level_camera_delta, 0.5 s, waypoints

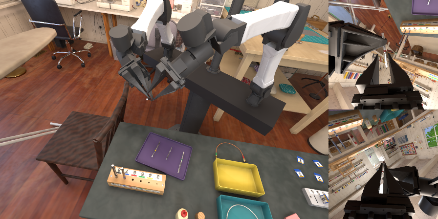R -13 331 372, 47 19 -86, 79 -53 31, 5. L -7 298 349, -72 57 -40, 69 48 -54, 24. Camera 547, 7 72 69, 100 -9 0

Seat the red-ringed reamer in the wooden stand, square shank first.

R496502497480492526495 L497501489519521494500
